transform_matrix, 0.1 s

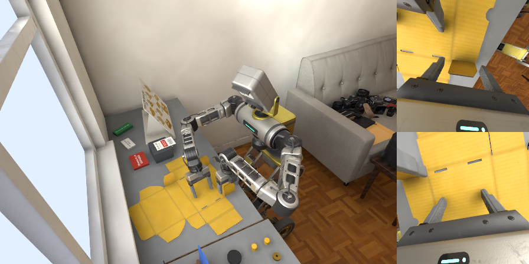R 451 86 17, -2 38 -93, 100 7 0, 82. L 343 149 47, 0 0 -100, -100 -2 0, 82. Base. Camera 763 790 1000, -32 -71 -62, -88 47 -8
right matrix: -0.063 0.998 -0.024 0.451 0.923 0.067 0.378 0.086 0.379 0.001 -0.925 0.017; gripper: 0.082
left matrix: 0.024 -1.000 -0.003 0.343 -1.000 -0.024 0.001 0.149 -0.001 0.003 -1.000 0.047; gripper: 0.082
base: 0.000 0.000 0.000

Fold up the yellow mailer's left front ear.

right matrix: -0.052 0.998 -0.022 0.450 0.925 0.057 0.375 0.089 0.375 0.000 -0.927 0.004
left matrix: 0.023 -1.000 -0.005 0.344 -1.000 -0.023 -0.002 0.165 0.002 0.005 -1.000 0.050
